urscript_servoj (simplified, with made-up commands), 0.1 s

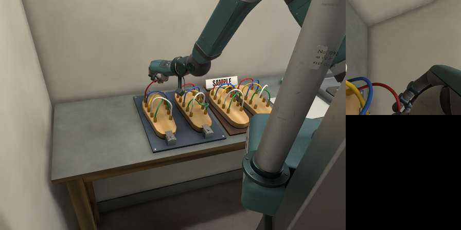R joints -60 42 114 -37 -31, 381 536 114, 50 24 -83, 7 94 32, 0, tips 16 39 124, 22 54 124, 4 50 122. Torso joints 683. Base. Camera -437 279 612, 77 18 -61, 27 -96 6
servoj([-1.0391, 0.7280, 1.9839, -0.6518, -0.5458])
rq_move(255)
set_thumb([0.016, 0.039, 0.124])
set_index([0.022, 0.054, 0.124])
set_middle([0.004, 0.050, 0.122])
set_torso([0.683])
set_base([0.000, 0.000, 0.0000])

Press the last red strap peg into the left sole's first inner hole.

servoj([-1.0329, 0.7037, 2.0013, -0.5834, -0.3914])
set_thumb([0.016, 0.041, 0.124])
set_index([0.021, 0.050, 0.123])
set_base([0.000, 0.000, -0.0001])
